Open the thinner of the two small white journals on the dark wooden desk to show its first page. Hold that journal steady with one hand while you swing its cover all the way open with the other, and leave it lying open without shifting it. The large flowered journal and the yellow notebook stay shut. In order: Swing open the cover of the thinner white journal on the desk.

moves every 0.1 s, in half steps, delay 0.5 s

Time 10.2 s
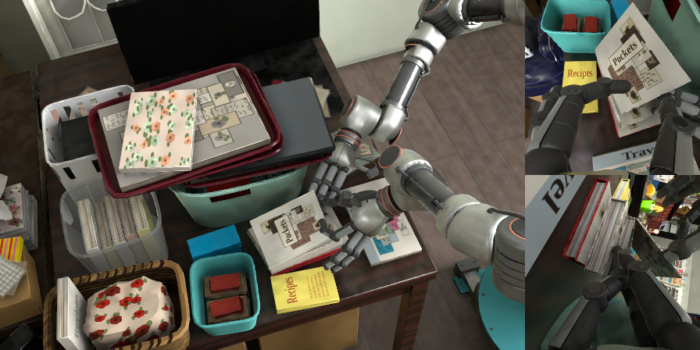C553 R501808451453529416507407464000t500524637i523510656m500532656r477513656e585770560 L505792422422563499497497600126t500576645i523511629m500426647r477426647e574709357

Rt500507494r500491498 L502500488500498500500
Rt500508493r500492498 L506500483
Rt500508494i500497499r500491498 L507500477
Rt500510491r500490498 L507502475
Rt500508494 L509506477
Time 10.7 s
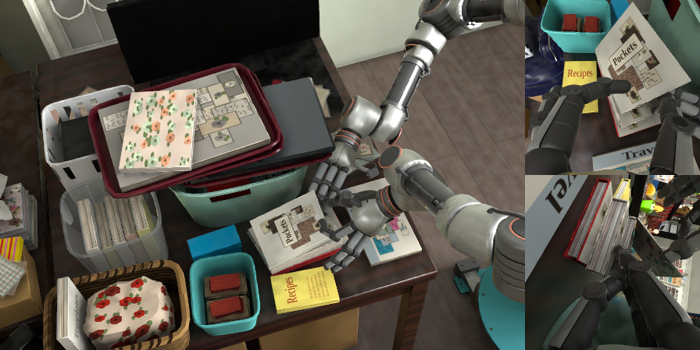C553 R501808451453529416507407464000t500524636i523511656m500532656r477514656e585770560 L505792421422563499497497600126t500576645i523511629m500426647r477426647e574709356

Rt500507494i500496499m500486498r500489497 L509508475
Rt500509492r500489497 L509508475
Rt500506494i500496499r500489497 L509508477
Rt500507494m500486499r500488497 L509510477
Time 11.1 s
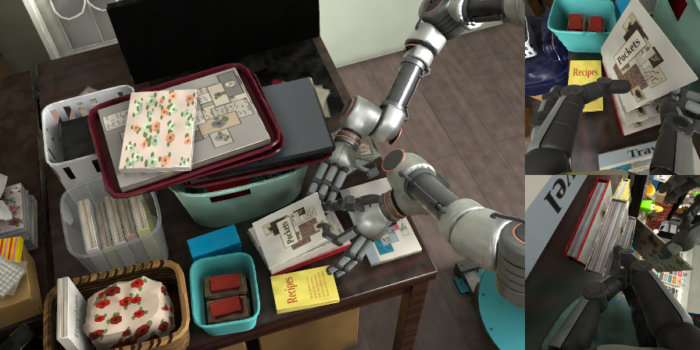C553 R501808451453529416507407464000t500524636i523510655m500532656r477513656e585770560 L506792418422563499496497600126t500577645i523511629m500426647r477426647e575708354

Rt500509491i500496499 L511514478
Rt500507494m500486500r500487496 L513518476
Rt500509491m500486500 L518528481e502512490
Rt500506494r500487496 L523540486e501518494
